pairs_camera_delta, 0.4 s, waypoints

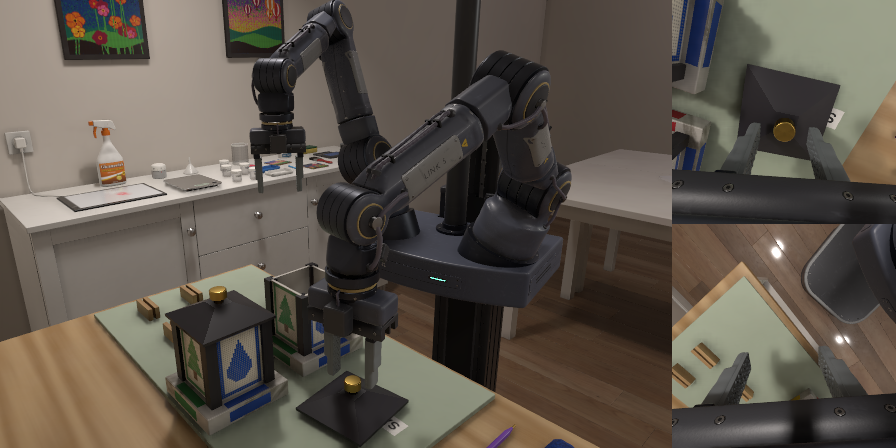R -118 -80 1071, 1 95 32, 99 -6 12, 70. L 22 199 689, 1 95 31, 84 16 -51, 48. Base. Camera 479, -1 -95 -31

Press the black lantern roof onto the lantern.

R: position x=+0 y=+0 z=+0 | L: position x=+1 y=+19 z=+6 rotation rx=-0.2 ry=+0.0 rz=-0.1 grip=-30 | base forward=+0 left=+0 turn_left=+0.0
